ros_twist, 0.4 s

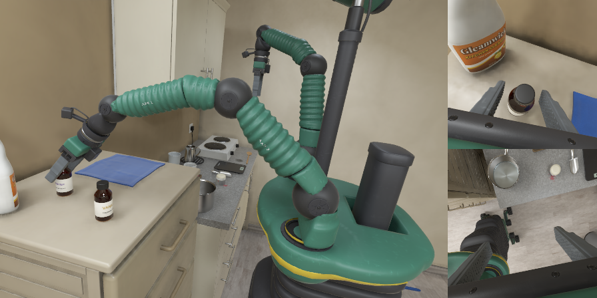R 312 -416 611, 0 0 -100, 0 -100 0, 110. L 760 253 389, 63 9 -77, 13 -99 0, 62. Base. Camera 166 804 723, 21 -93 -31, -96 -25 10

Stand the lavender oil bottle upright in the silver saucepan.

right_twist: {linear: {x: 0.000, y: 0.000, z: 0.000}, angular: {x: 0.00, y: 0.00, z: 0.00}}
right_gripper: {position: 0.110}
left_twist: {linear: {x: 0.000, y: 0.002, z: 0.001}, angular: {x: 0.00, y: 0.01, z: 0.00}}
left_gripper: {position: 0.034}
cmd_vel: {linear: {x: 0.000, y: 0.000}, angular: {z: 0.000}}
